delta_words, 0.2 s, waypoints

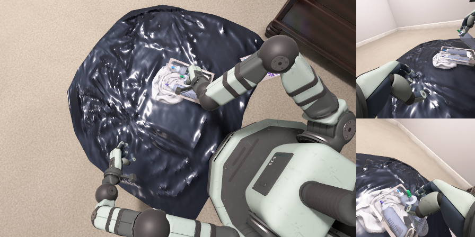R 20 912 285, -35 94 1, 9 2 100, 13, tips 12 21 105, 12 57 105, 5 37 56, -8 35 50. L -195 903 -12, 48 83 27, 49 0 -87, 10, tips 14 -23 91, 15 -56 91, 5 -37 63, -8 -34 56. Camera 1122, -1 99 13, 100 1 0

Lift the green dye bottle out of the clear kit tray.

R left 16 down 2 near 26 tipnear 1 ccw 4 tipleft 8 close 13t501508499i501493498m500500499r500501498 L right 6 down 8 away 20 cw 3t500500500i499500500m500500500r500500500
